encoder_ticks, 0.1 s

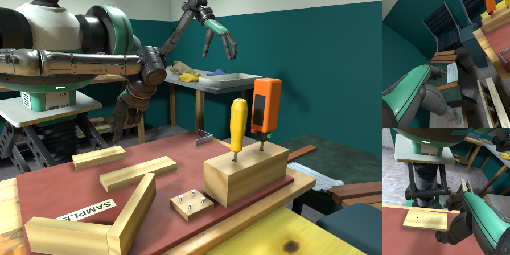R joints 93 23 -92 92 124 -93 -66, 349 -15 84, -21 -29 -93, -80 60 -1, 60, tips 15 10 124, 24 84 126, 6 84 125, -10 40 66, -22 39 59. L joints -18 61 71 122 82 -98 4, 355 479 254, 0 0 -100, -100 0 0, 96, tips 15 12 123, 21 -106 124, 4 -106 125, -13 -107 122, -28 -104 102. Torso joints 194. Base. Camera 862 -392 312, -55 76 -33, 81 59 0
3109,2308,1005,3099,3455,995,1293,60,15,10,124,24,84,126,6,84,125,-10,40,66,-22,39,59,1839,2740,2859,3438,2977,932,2097,96,15,12,123,21,-106,124,4,-106,125,-13,-107,122,-28,-104,102,194,0,0,2048

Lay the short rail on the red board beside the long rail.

3110,2263,998,3082,3449,943,1232,60,15,9,124,24,84,126,6,84,125,-10,41,66,-21,39,59,1839,2740,2859,3438,2977,932,2097,96,15,12,123,21,-106,124,4,-106,125,-13,-107,122,-28,-104,102,194,0,0,2048
